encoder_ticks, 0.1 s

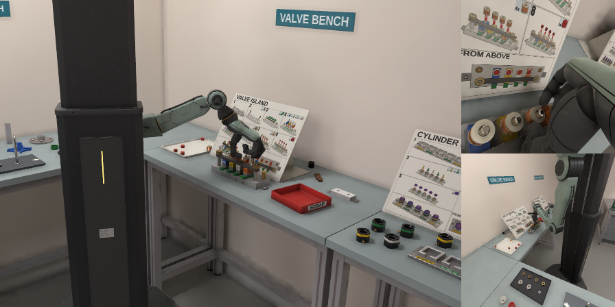R joints 95 6 108 -7 -79 10, 27 -522 80, -1 3 -100, -28 -96 -3, 19, tips 22 30 129, 23 83 130, 8 53 86, -14 49 77. Torso joints 697. Base. Camera -1638 -74 666, 93 -21 -31, -22 -98 3
3130,2115,3276,1966,1147,2160,19,22,30,129,23,83,130,8,53,86,-14,49,77,697,0,0,2048

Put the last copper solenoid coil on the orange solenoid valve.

3128,2122,3317,1989,1104,2115,18,22,29,129,23,83,130,8,53,89,-13,49,80,697,0,0,2048
